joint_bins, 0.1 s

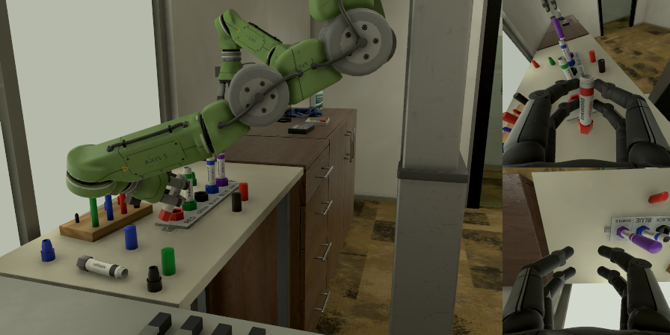R joints 26 -21 86 50 114 155 -2, 441 -371 206, 0 0 -100, 0 100 0, 35, tips 18 -26 147, 18 26 146, -18 26 146, -18 -26 146. L joints 21 -24 75 23 111 -137 10, 397 97 104, -11 -92 -39, -95 22 -24, 17, tips 18 17 146, 18 -16 146, -18 -16 146, -18 17 146. Torso joints 787. Base. Camera -81 947 398, 32 -91 -25, -94 -33 -2

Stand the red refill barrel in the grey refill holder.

128 128 128 128 128 128 128 72 128 128 128 128 128 128 128 128 128 128 128 128 127 133 120 119 142 137 132 4 128 128 128 128 128 128 128 128 128 128 128 128 128 128 128 128
